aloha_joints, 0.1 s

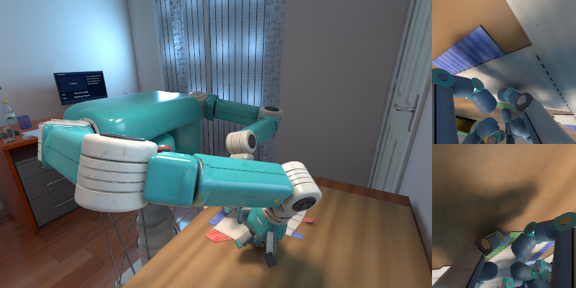R joints 97 40 -95 74 130 -81 -110, 472 -118 819, -41 19 -89, -81 38 45, 5, tips 0 1 122, 19 0 91, 0 19 91, -19 0 91. L joints 82 30 -73 109 65 -62 12, 415 -66 819, 21 -49 -85, -1 86 -50, 4, tips 0 -1 122, 19 0 91, 0 -19 91, -19 0 91. Torso joints 319. Base. Camera 615 -522 1220, -48 81 -34, 87 50 -3
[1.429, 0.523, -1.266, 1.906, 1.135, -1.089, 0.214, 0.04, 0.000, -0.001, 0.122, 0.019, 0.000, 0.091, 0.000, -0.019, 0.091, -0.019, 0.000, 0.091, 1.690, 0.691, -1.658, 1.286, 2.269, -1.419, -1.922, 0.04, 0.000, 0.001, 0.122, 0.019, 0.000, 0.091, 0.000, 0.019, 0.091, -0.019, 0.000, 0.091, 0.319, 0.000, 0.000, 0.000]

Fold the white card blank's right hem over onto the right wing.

[1.421, 0.516, -1.279, 1.891, 1.128, -1.089, 0.212, 0.23, 0.000, 0.023, 0.131, 0.019, 0.000, 0.091, 0.000, -0.019, 0.091, -0.019, 0.000, 0.091, 1.683, 0.685, -1.653, 1.287, 2.282, -1.423, -1.925, 0.00, 0.000, 0.018, 0.109, 0.020, 0.000, 0.091, 0.000, 0.020, 0.091, -0.020, 0.000, 0.091, 0.318, 0.000, 0.000, 0.000]
